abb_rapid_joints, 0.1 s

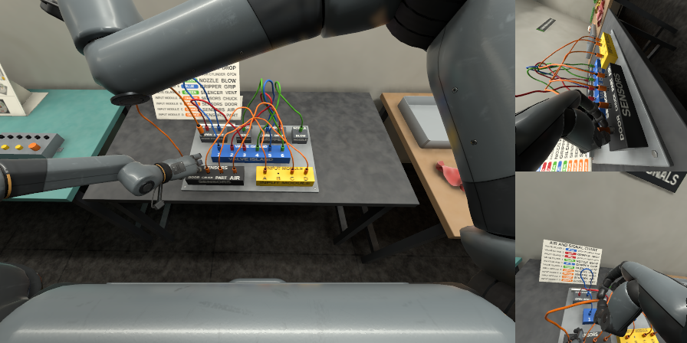R joints 117 21 -89 97 73 -80 137, 528 209 441, 16 31 -94, 90 -43 1, 0, tips 17 37 107, 24 51 109, 6 45 63, -14 42 56. L joints 52 76 -95 94 -106 -10 142, 534 244 85, 58 12 -81, -36 93 -12, 5, tips 17 -35 124, 24 -57 124, 6 -57 123, -15 -75 121. Torso joints 774. Base. Head 0 57. Camera 117 0 715, 54 0 -84, 0 -100 0
T_ROB_R: MoveAbsJ [116.9,20.9,-89.2,96.9,73.2,-79.6,136.5], vmax, fine, tool0;
T_ROB_R: g_MoveTo 0.0;
T_ROB_R: Set_thumb [17.4,36.9,107.5];
T_ROB_R: Set_index [24.3,50.9,108.9];
T_ROB_R: Set_middle [5.6,45.1,63.5];
T_ROB_R: Set_ring [-13.5,42.4,56.2];
T_ROB_L: MoveAbsJ [52.0,76.2,-94.5,94.2,-105.9,-10.0,141.6], vmax, fine, tool0;
T_ROB_L: g_MoveTo 5.4;
T_ROB_L: Set_thumb [17.1,-35.0,123.7];
T_ROB_L: Set_index [24.4,-56.9,123.6];
T_ROB_L: Set_middle [5.6,-56.8,123.0];
T_ROB_L: Set_ring [-15.1,-74.6,120.8];
Set_torso [774.0];
Set_base [0.0,0.0,0.0];
Set_head [0.0,57.3];

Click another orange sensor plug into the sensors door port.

T_ROB_R: MoveAbsJ [116.9,20.7,-89.2,96.5,73.3,-79.6,136.3], vmax, fine, tool0;
T_ROB_R: Set_thumb [17.8,43.3,104.5];
T_ROB_R: Set_index [23.3,45.0,105.1];
T_ROB_R: Set_middle [5.6,45.1,63.4];
T_ROB_R: Set_ring [-13.4,42.5,56.1];
T_ROB_L: MoveAbsJ [41.0,75.1,-85.5,94.8,-87.5,-10.3,115.6], vmax, fine, tool0;
T_ROB_L: g_MoveTo 0.0;
T_ROB_L: Set_thumb [22.1,-55.8,116.5];
T_ROB_L: Set_index [23.4,-45.3,119.6];
T_ROB_L: Set_middle [5.6,-44.7,116.2];
T_ROB_L: Set_ring [-15.1,-74.7,120.8];
Set_base [0.1,0.0,0.0];
